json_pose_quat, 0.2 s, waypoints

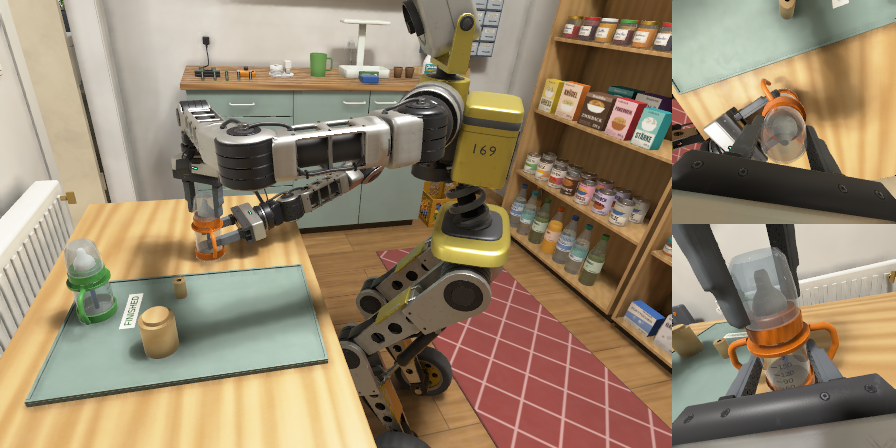R 493 242 774, 66 73 -17, 74 -67 0, 59. L 493 243 846, 0 0 -100, 100 4 0, 56. Base. Camera -34 924 1279, 26 -83 -49, -94 -33 6
{"right": {"position": [0.493, 0.242, 0.774], "rotation": [0.261, -0.699, -0.310, -0.589], "gripper": 0.059}, "left": {"position": [0.493, 0.243, 0.846], "rotation": [0.001, -0.692, -0.722, -0.001], "gripper": 0.056}, "base": [0.000, 0.000, 0.000]}

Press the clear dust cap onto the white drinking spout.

{"right": {"position": [0.493, 0.241, 0.771], "rotation": [0.260, -0.702, -0.310, -0.587], "gripper": 0.078}, "left": {"position": [0.493, 0.243, 0.844], "rotation": [0.003, -0.692, -0.722, 0.002], "gripper": 0.085}}
